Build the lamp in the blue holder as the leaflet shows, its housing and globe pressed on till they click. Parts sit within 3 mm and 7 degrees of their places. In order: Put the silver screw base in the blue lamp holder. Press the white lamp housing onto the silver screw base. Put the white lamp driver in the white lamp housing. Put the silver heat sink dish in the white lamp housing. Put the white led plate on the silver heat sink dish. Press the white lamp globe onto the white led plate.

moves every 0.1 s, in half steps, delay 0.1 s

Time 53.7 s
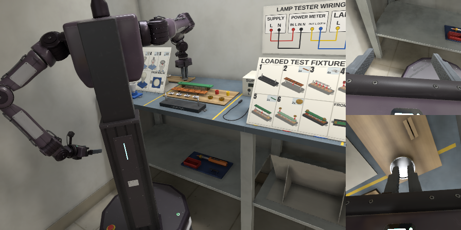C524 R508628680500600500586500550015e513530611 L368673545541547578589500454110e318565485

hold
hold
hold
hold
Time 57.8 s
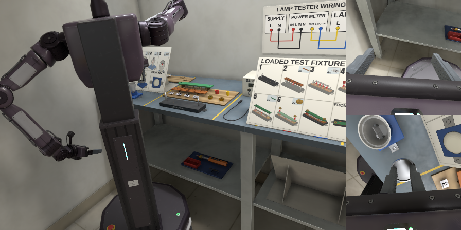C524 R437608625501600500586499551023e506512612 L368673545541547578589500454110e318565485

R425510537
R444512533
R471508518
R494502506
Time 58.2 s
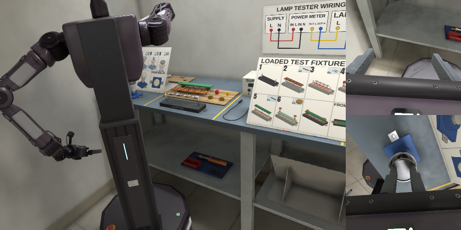C524 R421610633501600500586500551023e489514617 L368673545541547578589500454110e318565485

hold
hold
hold
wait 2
R504498498
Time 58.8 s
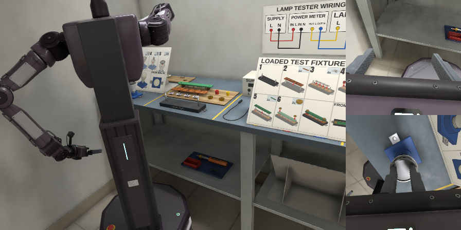C524 R421611634500600500586500551023e488515617 L368673545541547578589500454110e318565485

hold
hold
hold
R504502500
R504506500
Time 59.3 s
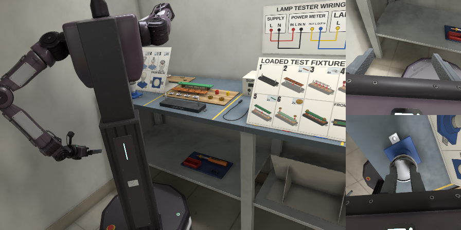C524 R421611634500600500586500551023e488515617 L368673545541547578589500454110e318565485

R502510498
R502510498
R502510498
R502508498
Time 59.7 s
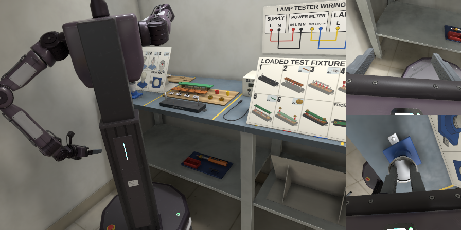C524 R422613634501600500586500551023e488516618 L368673545541547578589500454110e318565485

R502504498
hold
R502500498
hold
R502500498500500500491
hold
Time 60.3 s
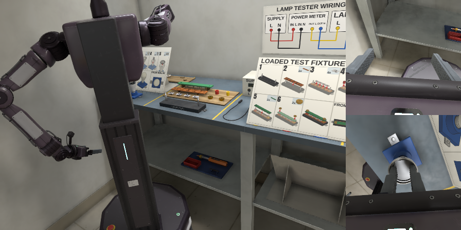C524 R422614634500600500586500551023e488517618 L368673545541547578589500454110e318565485

hold
hold
hold
hold
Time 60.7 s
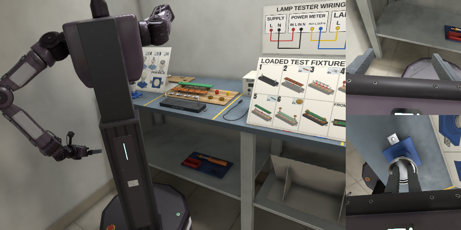C524 R422614634501600500586500551014e488517618 L368673545541547578589500454110e318565485

R502476498e504480496
R506454496500500502500
R531458482504496506500
R562474466509494509512
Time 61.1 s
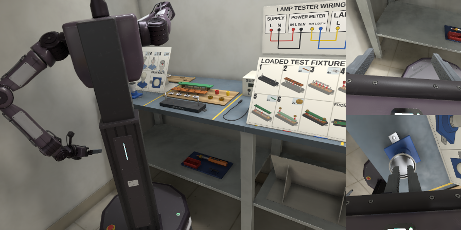C524 R422608633499600501586500551014e489513617 L368673545541547578589500454110e318565485

R585480461511492511500
R594480466509488511500
R598482476505486508500
R599482486504488506500
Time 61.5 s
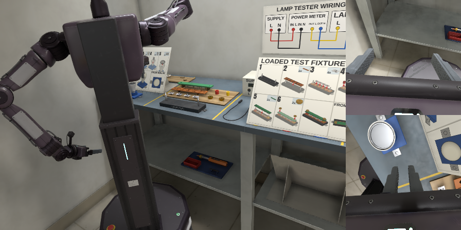C524 R441603626491599508581503558025e513511609 L368673545541547578589500454110e318565485

R600482498504488504500e599506422
R602480506502486504500
R599480516502486504500
R597482526504486504500
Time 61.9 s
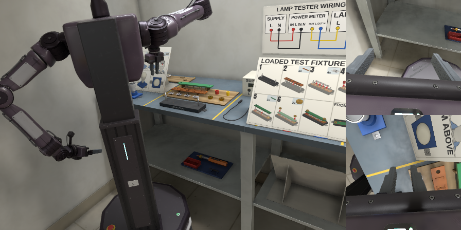C524 R464599626486599509575505566026e536514591 L368673545541547578589500454110e318565485

R594484536506488504500
R589484544506490506500
R587486556507490508500
R578490565511490511500
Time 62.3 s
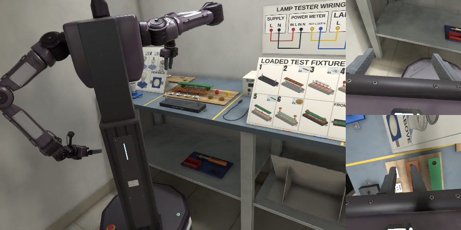C524 R484596635480597512568506573026e547521575 L368673545541547578589500454110e318565485

R567496574513492513500
R557500584515494515500
R542506593517496517500e495494512
R526512598519498519500
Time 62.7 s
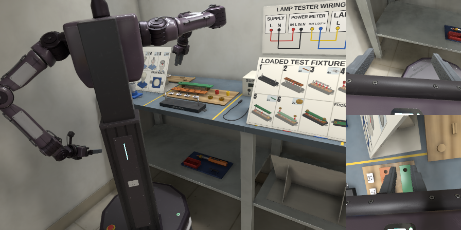C524 R499596653468593520564505577026e549524571 L368673545541547578589500454110e318565485

R510516601521500521500
R498524600521500523500
R484528601523500523500
R472532598523500523500
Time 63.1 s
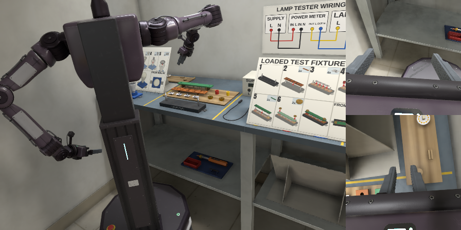C524 R501600676453582532562504578026e546523579 L368673545541547578589500454110e318565485

R462534592523500523500
R456536589523500521500
R451538585521500519500
R445540577517500519500
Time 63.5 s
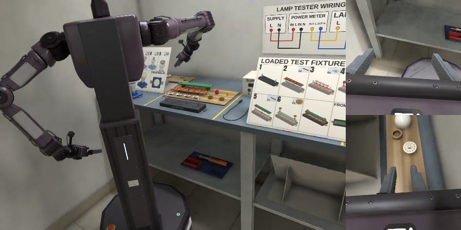C524 R494609697441567544561502579026e538530591 L368673545541547578589500454110e318565485

R446538563513498515500
R451532547511498511500
R468516524
R486504503
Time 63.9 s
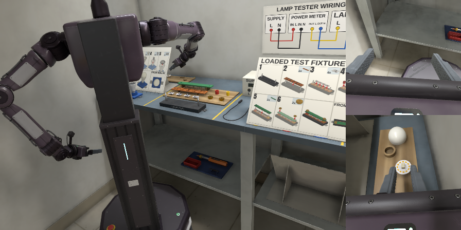C524 R484617710434557549559500580026e525542602 L368673545541547578589500454110e318565485

hold
hold
hold
hold
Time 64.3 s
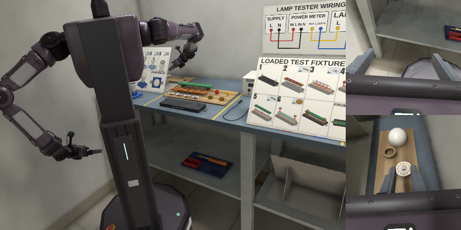C524 R484616710434557549560500580026e524543603 L368673545541547578589500454110e318565485

R496498500
R494498498
hold
hold
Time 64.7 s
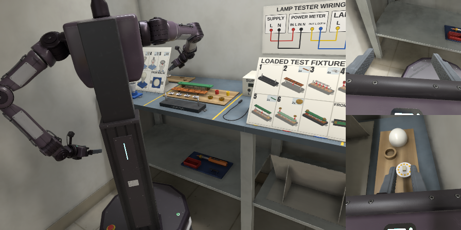C524 R483617710434557549560500580026e524543603 L368673545541547578589500454110e318565485

R486518507
R473536518
R471538518
R481528515502502500500
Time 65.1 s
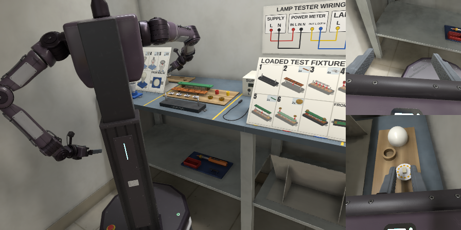C524 R479622713434557549560500580026e519546606 L368673545541547578589500454110e318565485

R485520509
R488518505
R492510503
hold
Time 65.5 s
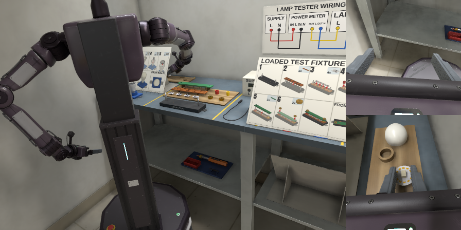C524 R476627715434556550560500580026e511552608 L368673545541547578589500454110e318565485

hold
R500496496500500500474
hold
R500498498
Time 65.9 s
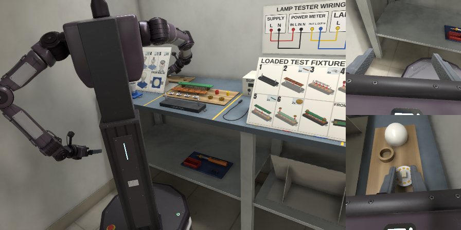C524 R476627715434556550560500580026e511552608 L368673545541547578589500454110e318565485

hold
hold
hold
hold
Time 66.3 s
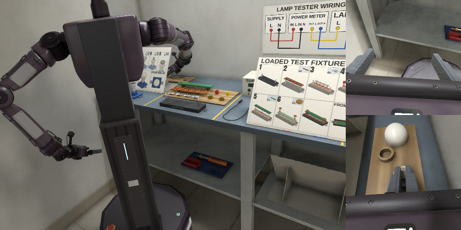C524 R476627716434556550560500580008e510553608 L368673545541547578589500454110e318565485

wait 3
R502496496
R504496496
hold
hold
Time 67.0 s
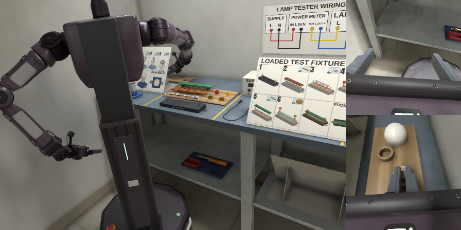C524 R476627715434556550560500580008e511552608 L368673545541547578589500454110e318565485

R498498498
R498496498
R500486498
R504472494
R521458479
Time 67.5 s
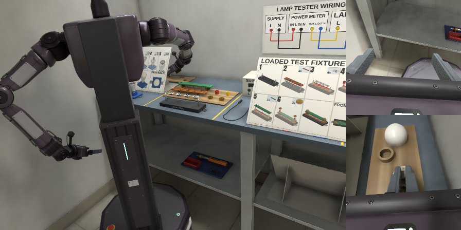C524 R476626716434556550560500580008e511552608 L368673545541547578589500454110e318565485

R540444462
R549430451498500500500
R545422447498500500500
R539418446
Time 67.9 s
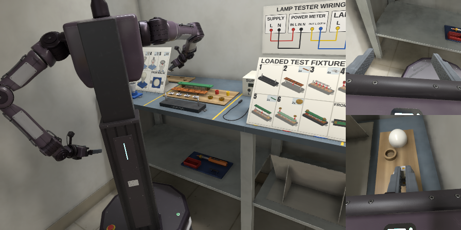C524 R483614709435557550561500579008e527541601 L368673545541547578589500454110e318565485

R531414448498500498500
R523412447
R517408447498502500500
R509406450e534468444
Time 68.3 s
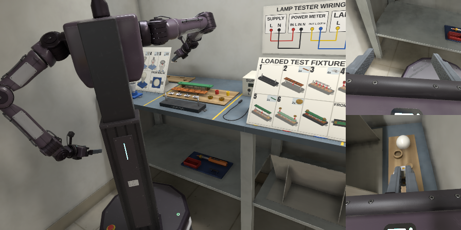C524 R491596697436558550562500579008e541530588 L368673545541547578589500454110e318565485

R501404452500500498500e525472450
R491406451498500498500
R483406453498502498500
R475406456
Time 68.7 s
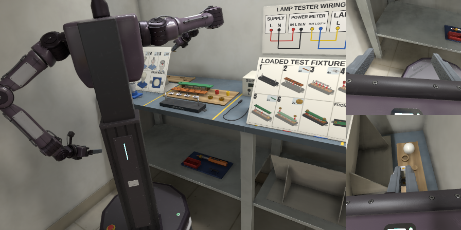C524 R491575687437558551563500578008e548525575 L368673545541547578589500454110e318565485

R467408458498500500500
R457412459498500500500
R447418459498500498500
R432432460
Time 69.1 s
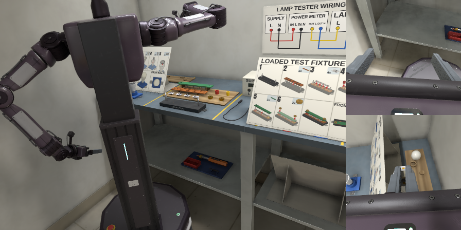C524 R484556677438559551564500577008e550523569 L368673545541547578589500454110e318565485

R418450459498500498500
R412482458
R410512458
R416540459498498500500e493492514
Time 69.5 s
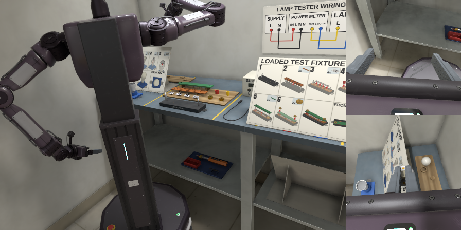C524 R468546669439561551564500577008e549521571 L368673545541547578589500454110e318565485

R428558459498498498500
R437568456500498498500
R443576454500498498500
R449578455500496500500
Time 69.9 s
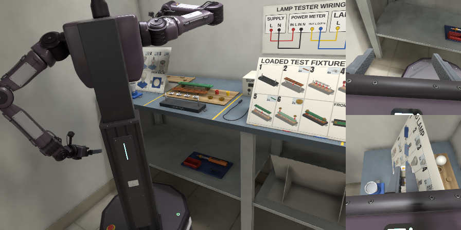C524 R451558660440562550563500577008e547520575 L368673545541547578589500454110e318565485

R453580453498496500500
R457582449498498498500
R457580449498498498500
R459580447e484508529
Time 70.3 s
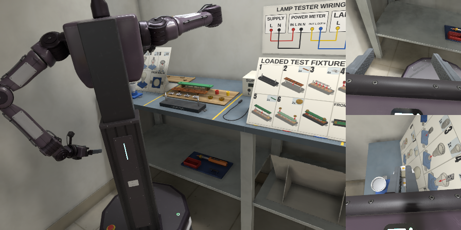C524 R440576650439564548562500579008e546523578 L368673545541547578589500454110e318565485

R461580445500498498500
R463580446500498498500
R466580444498498498500
R473570452
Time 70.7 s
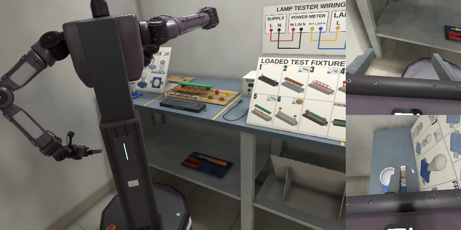C524 R430594638440565546561500580008e542526585 L368673545541547578589500454110e318565485

R480556463
R489532479500500500500
hold
hold
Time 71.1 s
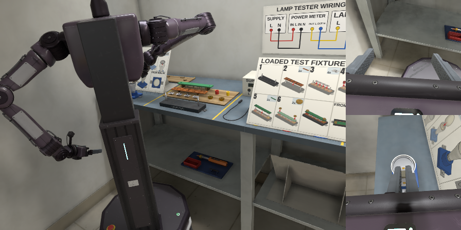C524 R426607631440566546560500580008e538532590 L368673545541547578589500454110e318565485

R500498498
hold
R492500503
R485504509e481494523
R481506511e474494526
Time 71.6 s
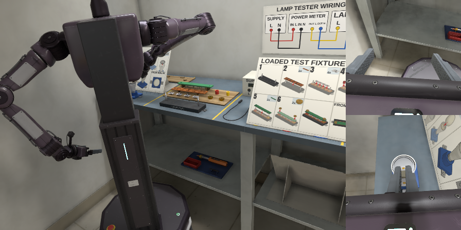C524 R425607631440566546560500580008e538532591 L368673545541547578589500454110e318565485

R481504511e481502521
R488506507
R492506505
R496506504
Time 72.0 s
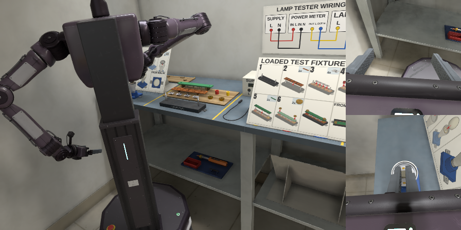C524 R421609633440566546560500580008e533532596 L368673545541547578589500454110e318565485

R498506500
R498504500
R498500502
R498500502
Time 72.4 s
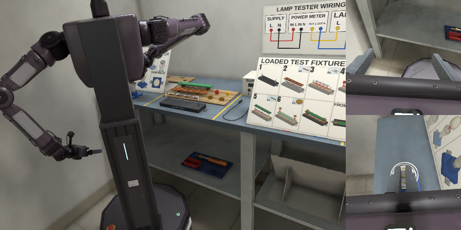C524 R420610634440566546560500580008e532533597 L368673545541547578589500454110e318565485

R498500500
R498500498502500502500
R500500498504500504500
R502500498506500506500
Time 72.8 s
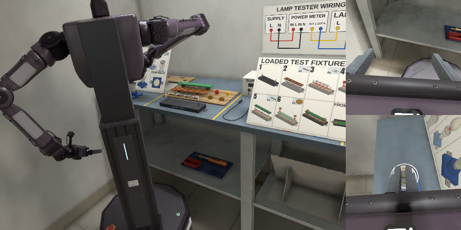C524 R419610635440565546560500580008e532533598 L368673545541547578589500454110e318565485

R504500498505500508500
R504502496503500508500
R502500498504500506500
R502500498506500506500
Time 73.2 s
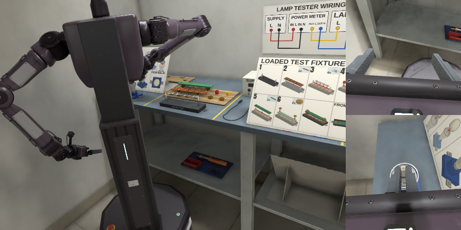C524 R420611635436560548560500580008e534535596 L368673545541547578589500454110e318565485

R502500498506500506500
R502500498
hold
hold
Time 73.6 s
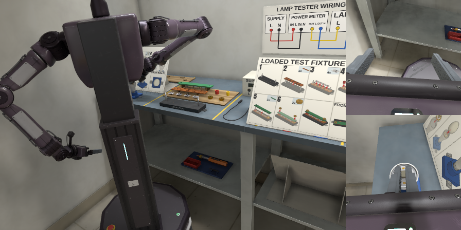C524 R420611635434556550560500580008e534537595 L368673545541547578589500454110e318565485

hold
R500498498500500500514
hold
hold
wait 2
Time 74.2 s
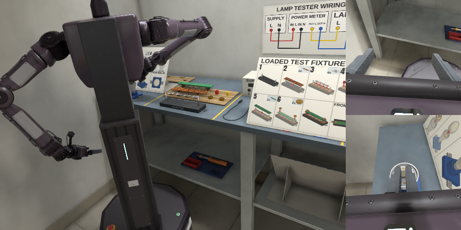C524 R420611635434556550560500580015e534537595 L368673545541547578589500454110e318565485

hold
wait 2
R502476498
R508452497
R537454486495504492500
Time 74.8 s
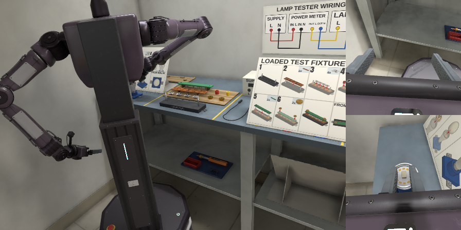C524 R420609635434556550560500580022e535536594 L368673545541547578589500454110e318565485

R570466474487506485540
R594474474481508479540
R603478481478510475540
R605482487474512474540
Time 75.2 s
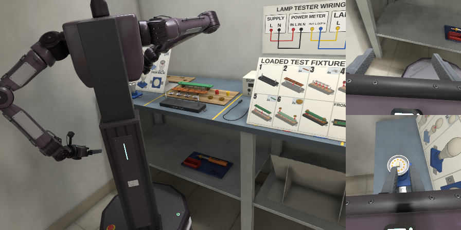C524 R433601630442567547563501577022e544529582 L368673545541547578589500454110e318565485

R603482491474512472540
R602482496474512472529
R602480500474512472500
R606480507474510474500
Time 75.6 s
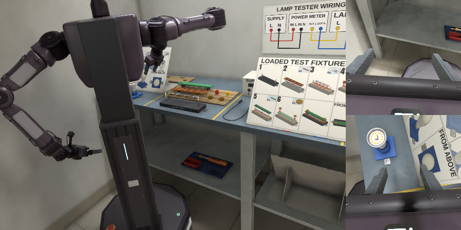C524 R456596628461584537570502571062e550526571 L368673545541547578589500454110e318565485

R609482517475510476500
R608488529479508481500
R606494539483506485500e498488502 Le500500498
R599502548489504489500
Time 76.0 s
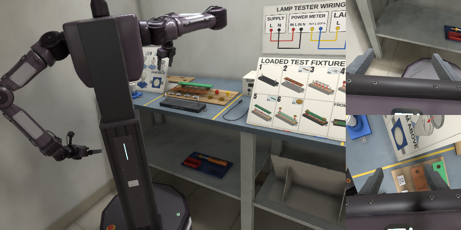C524 R480593632477595523575502566078e550525568 L368673545541547578589500454110e318565485

R593510556494502494500
R589522558
R587528558502500500500
R587532558506500500500
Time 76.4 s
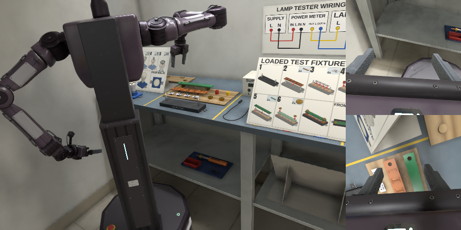C524 R501595644482597518577502564078e550524569 L368673545541547578589500454110e318565485

R587536556506500500500
R585540551
R583544547
R574542539500500496500
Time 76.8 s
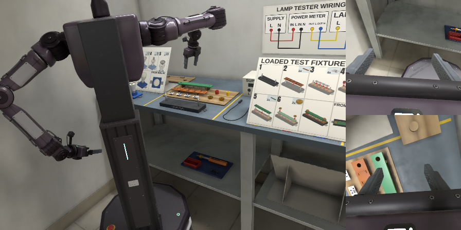C524 R520604656481596520576502564078e549525572 L368673545541547578589500454110e318565485

R560536530500502494500e484492531
R533520516500502496500e489492521
hold
hold
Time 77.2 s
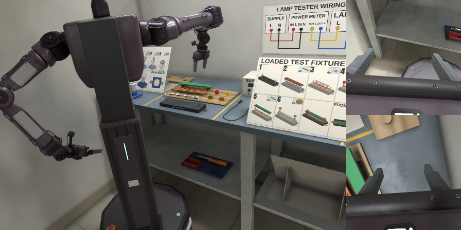C524 R533611663483597519577500564078e546524578 L368673545541547578589500454110e318565485

hold
hold
hold
R498500498
R496500498
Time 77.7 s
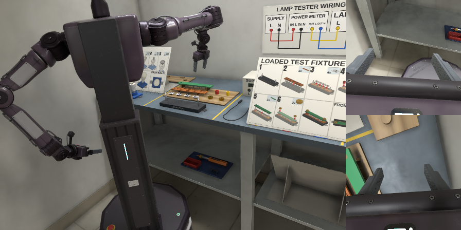C524 R533611663484597520577500564078e546524578 L368673545541547578589500454110e318565485

hold
hold
hold
B503502502
